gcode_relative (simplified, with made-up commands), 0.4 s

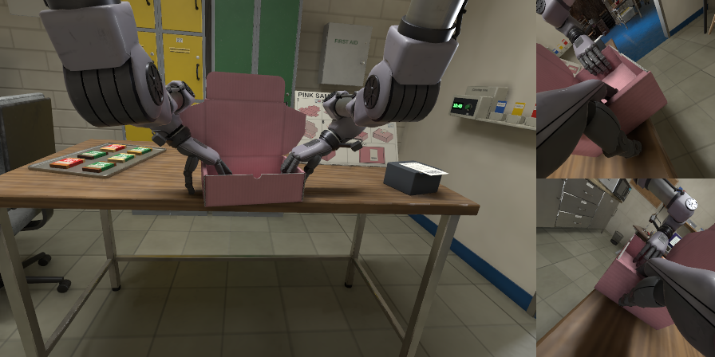R 449 -159 827, -2 19 -98, -17 97 19, 11, tips 16 49 124, 23 73 125, 5 75 125, -13 72 121, -34 74 109. L 428 93 816, 0 -4 -100, -8 100 -4, 68, tips 15 -9 124, 24 -86 126, 5 -98 126, -14 -86 121, -36 -86 109. Base. Camera -268 18 1097, 94 -12 -33, -10 -99 6

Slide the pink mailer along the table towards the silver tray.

T1 G91 G1 X0.0 Y-0.6 Z-4.0 A0.0 B0.0 C0.0 S0.0
T1 M100 (little) 4.5 2.4 0.6
T2 G91 G1 X0.0 Y0.0 Z0.0 A0.0 B0.0 C0.0 S70.7
